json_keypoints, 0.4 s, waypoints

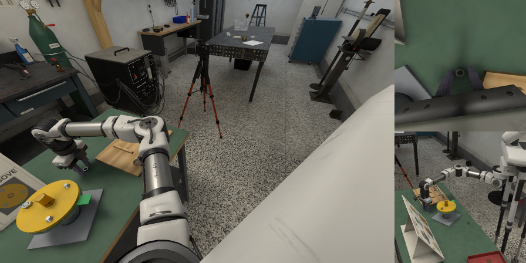R 820 137 17, -1 0 -100, 79 -61 -1, 35. Base. Camera 237 -49 574, 59 -43 -68, -59 -81 0
{"arm": {"points": [820.8, 136.8, 137.1, 798.0, 153.5, 17.3, 841.6, 119.9, 16.9]}, "base": [0.0, 0.0, 0.000]}

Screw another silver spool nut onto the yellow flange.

{"arm": {"points": [820.1, 136.3, 135.2, 806.2, 147.5, 15.4, 833.2, 126.7, 15.1]}, "base": [-0.1, 0.1, 0.000]}
